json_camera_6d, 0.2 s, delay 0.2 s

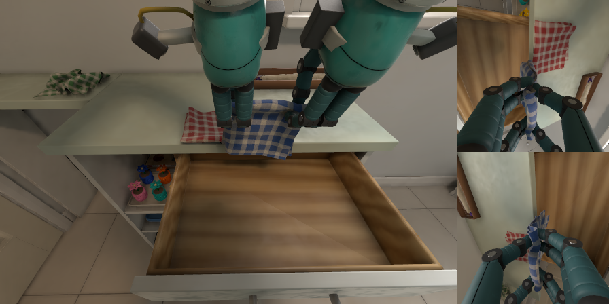R 104 -64 255, -7 34 94, 0 94 -34, 0, tips 0 -6 142, 12 8 145, -12 9 146. L 10 -63 256, 7 35 93, 0 -93 36, 0, tips 0 4 142, 12 -7 145, -12 -8 145. Base. Head 0 44. Camera 1045, 0 -72 -69
{"right": {"position": [0.104, -0.064, 0.255], "rotation": [0.997, 0.028, 0.068, -0.003, 0.939, -0.343], "gripper": 0.000, "thumb": [0.000, -0.006, 0.142], "index": [0.012, 0.008, 0.145], "middle": [-0.012, 0.009, 0.146]}, "left": {"position": [0.010, -0.063, 0.256], "rotation": [-0.998, 0.021, 0.065, 0.004, -0.935, 0.355], "gripper": 0.000, "thumb": [0.000, 0.004, 0.142], "index": [0.012, -0.007, 0.145], "middle": [-0.012, -0.008, 0.145]}, "base": [0.000, 0.000, 0.000], "head": [0.001, 0.767]}

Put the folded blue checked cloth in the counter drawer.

{"right": {"position": [0.119, -0.035, 0.279], "rotation": [0.997, 0.022, 0.070, -0.003, 0.967, -0.257], "gripper": 0.000, "thumb": [0.000, 0.012, 0.132], "index": [0.012, -0.008, 0.137], "middle": [-0.012, -0.008, 0.137]}, "left": {"position": [0.023, -0.034, 0.281], "rotation": [-0.998, 0.015, 0.067, 0.005, -0.960, 0.278], "gripper": 0.000, "thumb": [0.000, -0.012, 0.132], "index": [0.012, 0.008, 0.138], "middle": [-0.012, 0.007, 0.138]}, "base": [0.000, 0.000, 0.000], "head": [0.001, 0.767]}
